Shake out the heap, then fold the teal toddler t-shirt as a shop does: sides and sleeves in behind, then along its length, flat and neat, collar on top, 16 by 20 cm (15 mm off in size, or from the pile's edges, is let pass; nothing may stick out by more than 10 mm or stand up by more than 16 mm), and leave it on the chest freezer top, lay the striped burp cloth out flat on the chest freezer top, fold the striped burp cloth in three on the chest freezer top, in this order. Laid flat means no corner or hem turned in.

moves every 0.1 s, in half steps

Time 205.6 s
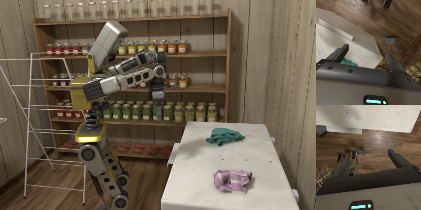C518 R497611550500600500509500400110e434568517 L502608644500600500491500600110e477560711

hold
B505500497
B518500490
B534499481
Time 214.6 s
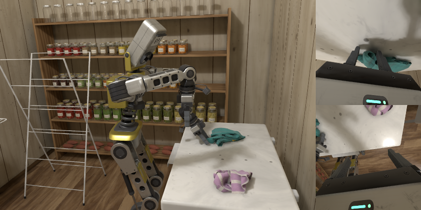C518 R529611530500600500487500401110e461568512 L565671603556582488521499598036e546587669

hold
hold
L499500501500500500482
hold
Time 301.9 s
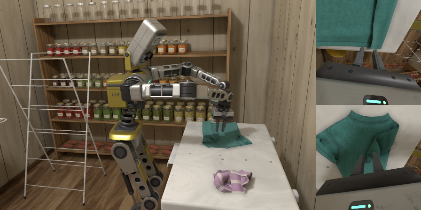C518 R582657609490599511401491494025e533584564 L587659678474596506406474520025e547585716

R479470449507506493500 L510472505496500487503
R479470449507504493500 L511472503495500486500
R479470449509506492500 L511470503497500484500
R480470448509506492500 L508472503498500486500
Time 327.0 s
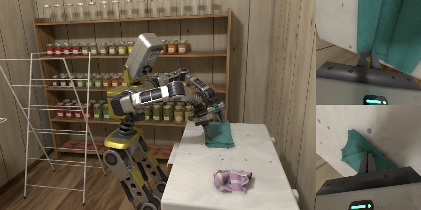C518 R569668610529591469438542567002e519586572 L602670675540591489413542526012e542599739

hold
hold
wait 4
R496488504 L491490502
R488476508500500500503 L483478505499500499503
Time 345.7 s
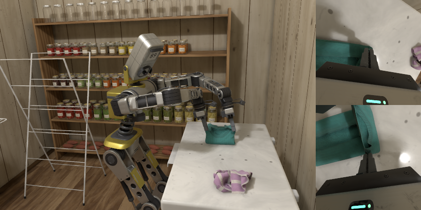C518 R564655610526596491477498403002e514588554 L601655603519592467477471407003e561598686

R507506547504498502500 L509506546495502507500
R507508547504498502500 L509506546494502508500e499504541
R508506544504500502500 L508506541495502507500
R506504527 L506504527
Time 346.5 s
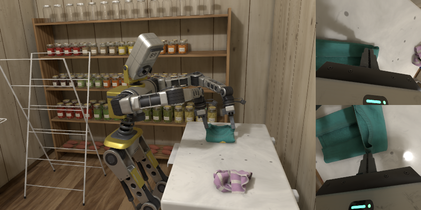C518 R566657621524597495477500403002e518590562 L603657613513592463478466408003e561599696

R506502527504500502500 L506504524500500503500
R511506552510500502500 L510508550501502507500
R513508566513500502500 L512508564501504510500
R512506564511500501500 L512508562501504510500
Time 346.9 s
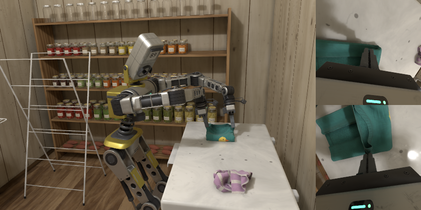C518 R568658630523597500477506403002e520593568 L605658622508593464478466409003e560601702

R511506563511500501500 L512508559501502507500
R512508564513500502500 L511508560504502507500
R514512563517500501500 L512512562507502507500
R514516563518498500500 L512518562510504508500
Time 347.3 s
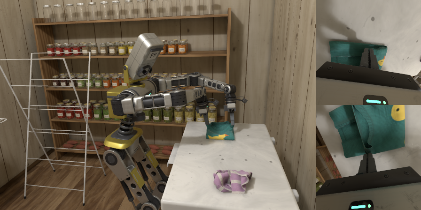C518 R570659642522597508477513404002e522597577 L607659633503594465478467408003e559602707

R514518563521498500500 L511520563510504508500
R512518562521500500500 L511518560510502508500
R508512539513500499500 L508510539507500505500
hold
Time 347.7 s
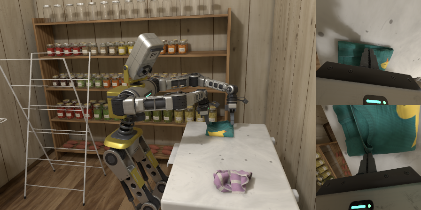C518 R573663655522595522478527406002e523603582 L610663646497596472478472407003e558603710

R500498500501500499500
hold
hold
R501500499 L500500500
hold
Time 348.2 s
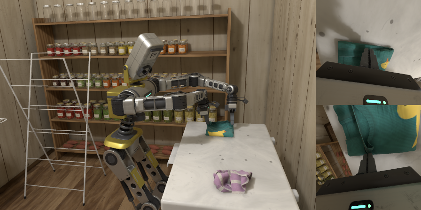C518 R573663655523595523478528407002e523603582 L610663646498596472478472406003e558603710

R501500504503500500500 L501500504
R505500514506500500500 L504500510
R506500522507500499500 L505498514
R506500524507500499500 L506498516
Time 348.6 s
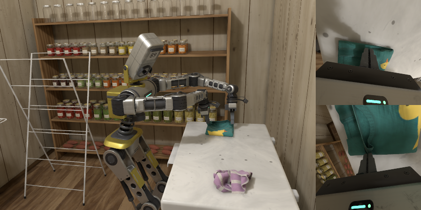C518 R574663658523594526478531407002e523604583 L611663648498596472478472406003e558603711

R507500523509500498500 L506498516500502500500
R507498523509500498500 L505498517
R506498519506500497500 L505498514
hold
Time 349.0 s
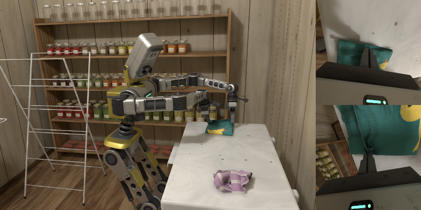C518 R576663662524592531478536409002e523605585 L612663651497596472477472407003e558603712

hold
hold
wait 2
L499500499
hold
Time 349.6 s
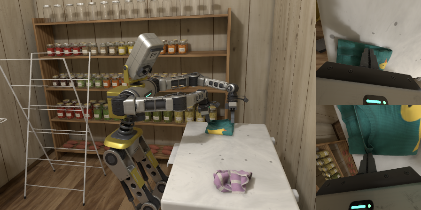C518 R576663663525592531478536409002e523605586 L612663651497596472477472407003e558603712

hold
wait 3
R500488497500496500500 L500488497500498500500
R500476494497494500500 L500476492500496500500
R502468493496494498500 L499468490500494500500
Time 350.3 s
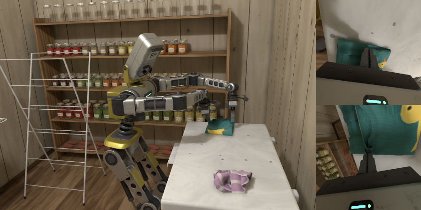C518 R576660662524592531481535409002e523604585 L612660651498596472479473406003e558602712

R500470494496494498500 L499470493500494503500
R501472499 L501472499500494503500
R503476503500496500500 L503474503
R502476509501498499500 L503476506500496500500
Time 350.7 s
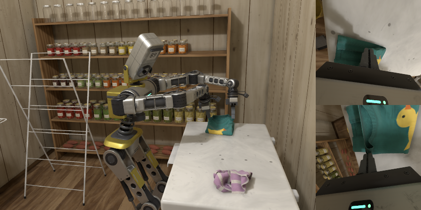C518 R576654661524592530484534407002e523601585 L612654650498596472482473405003e558600711

R502478509501498499500 L503478506499494501500
R503486506 L501486504
R501496501
hold
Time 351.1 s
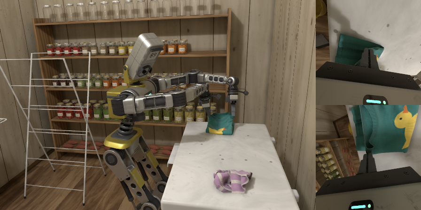C518 R577651663524592531485535407002e523600587 L612651651498596472485472405003e557599712

hold
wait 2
R501494504501500499500 L501494504501500501500
R503488506503498497500 L502488509
R502484509 L502486509501498501500
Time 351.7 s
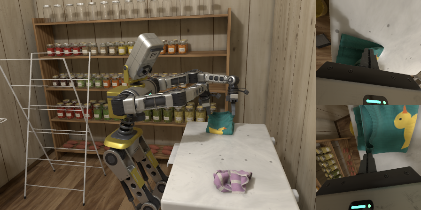C518 R577650663525591532486536408002e523599586 L613650652497596473485472405003e558598712

R502486509501498499500 L502488509
L503492506
R501498501
hold
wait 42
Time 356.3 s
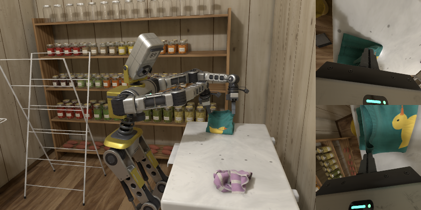C518 R577648665525591532487536408002e522599587 L613648653497596473486473405003e557598712

R496488487496500501500 L496490487499498499500
R491476475491500502500 L493478474
R492468470489500502500 L491472466500498497500
R490472471489500502500 L491476466
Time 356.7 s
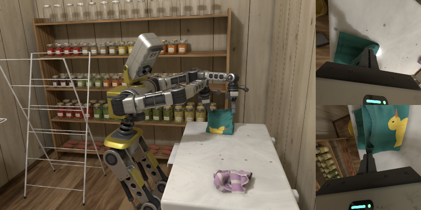C518 R576644660524593528486531406002e522595586 L612645648499596473487473405003e558596710

R492480473490500501500 L492484470499500499500e501484489
R492488473491500502500 L492488473
R492490473491500502500 L493492474499498499500
R493492474491500502500 L492494473
